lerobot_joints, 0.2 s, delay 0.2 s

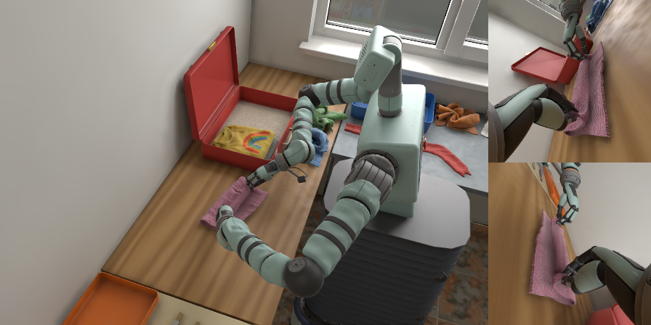R joints 69 33 -84 120 21 -85 89, 447 51 33, 44 4 -90, 63 70 34, 0, tips 12 37 102, 17 50 105, 2 50 105. L joints 32 79 -44 110 129 -19 -76, 495 245 33, 40 -22 -89, -31 88 -36, 0, tips 10 -40 102, 18 -45 104, 5 -46 105. Torso joints 156. Base. Camera 144 1170 1171, 22 -71 -67, -94 -33 4
{"right_j1.pos": 69.2, "right_j2.pos": 32.6, "right_j3.pos": -84.0, "right_j4.pos": 119.6, "right_j5.pos": 21.0, "right_j6.pos": -84.9, "right_j7.pos": 88.7, "right_grip.pos": 0, "right_thumb_x.pos": 11.8, "right_thumb_y.pos": 37.3, "right_thumb_z.pos": 102.2, "right_index_x.pos": 16.8, "right_index_y.pos": 49.6, "right_index_z.pos": 105.2, "right_middle_x.pos": 1.9, "right_middle_y.pos": 50.4, "right_middle_z.pos": 105.4, "left_j1.pos": 32.1, "left_j2.pos": 78.6, "left_j3.pos": -44.1, "left_j4.pos": 110.3, "left_j5.pos": 128.8, "left_j6.pos": -18.8, "left_j7.pos": -75.6, "left_grip.pos": 0, "left_thumb_x.pos": 10.3, "left_thumb_y.pos": -39.8, "left_thumb_z.pos": 101.6, "left_index_x.pos": 18.0, "left_index_y.pos": -44.5, "left_index_z.pos": 104.4, "left_middle_x.pos": 4.8, "left_middle_y.pos": -45.6, "left_middle_z.pos": 104.9, "t1.pos": 155.8, "forward.pos": 0.0, "left.pos": 0.0, "turn_left.pos": 0.0}

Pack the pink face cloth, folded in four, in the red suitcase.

{"right_j1.pos": 72.7, "right_j2.pos": 30.2, "right_j3.pos": -88.2, "right_j4.pos": 119.6, "right_j5.pos": 21.9, "right_j6.pos": -90.2, "right_j7.pos": 81.9, "right_grip.pos": 0, "right_thumb_x.pos": 16.3, "right_thumb_y.pos": 61.0, "right_thumb_z.pos": 88.4, "right_index_x.pos": 16.2, "right_index_y.pos": 29.7, "right_index_z.pos": 96.1, "right_middle_x.pos": 3.7, "right_middle_y.pos": 39.0, "right_middle_z.pos": 99.8, "left_j1.pos": 28.0, "left_j2.pos": 78.4, "left_j3.pos": -40.4, "left_j4.pos": 112.3, "left_j5.pos": 127.4, "left_j6.pos": -19.0, "left_j7.pos": -89.8, "left_grip.pos": 0, "left_thumb_x.pos": 16.3, "left_thumb_y.pos": -62.8, "left_thumb_z.pos": 88.6, "left_index_x.pos": 16.7, "left_index_y.pos": -28.0, "left_index_z.pos": 95.0, "left_middle_x.pos": 4.0, "left_middle_y.pos": -36.2, "left_middle_z.pos": 100.3, "t1.pos": 154.9, "forward.pos": 0.0, "left.pos": 0.1, "turn_left.pos": 0.0}
